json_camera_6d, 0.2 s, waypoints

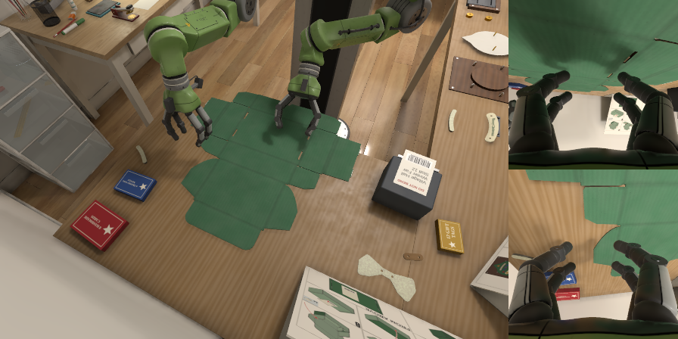R -180 -96 744, 5 73 68, 90 27 -35, 60, tips 18 -38 147, 18 38 146, -18 38 146, -18 -38 146. L 120 -126 790, -22 95 22, 95 26 -16, 70, tips 19 43 146, 18 -42 147, -18 -42 147, -18 42 147. Base. Camera 1463, -6 -52 -85
{"right": {"position": [-0.180, -0.096, 0.744], "rotation": [0.434, -0.630, 0.644, 0.900, 0.266, -0.346], "gripper": 0.060, "thumb": [0.018, -0.038, 0.147], "index": [0.018, 0.038, 0.146], "middle": [-0.018, 0.038, 0.146], "ring": [-0.018, -0.038, 0.146]}, "left": {"position": [0.120, -0.126, 0.790], "rotation": [0.209, -0.172, 0.963, 0.953, 0.258, -0.160], "gripper": 0.070, "thumb": [0.019, 0.043, 0.146], "index": [0.018, -0.042, 0.147], "middle": [-0.018, -0.042, 0.147], "ring": [-0.018, 0.042, 0.147]}, "base": [0.000, 0.000, 0.000]}

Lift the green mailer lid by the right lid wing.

{"right": {"position": [-0.190, -0.090, 0.732], "rotation": [0.264, -0.733, 0.627, 0.955, 0.105, -0.279], "gripper": 0.061, "thumb": [0.018, -0.038, 0.147], "index": [0.018, 0.038, 0.147], "middle": [-0.018, 0.038, 0.147], "ring": [-0.018, -0.038, 0.147]}, "left": {"position": [0.112, -0.158, 0.820], "rotation": [0.276, -0.065, 0.959, 0.914, 0.328, -0.241], "gripper": 0.070, "thumb": [0.019, 0.043, 0.146], "index": [0.018, -0.043, 0.147], "middle": [-0.018, -0.043, 0.147], "ring": [-0.018, 0.043, 0.147]}, "base": [0.000, 0.000, 0.000]}
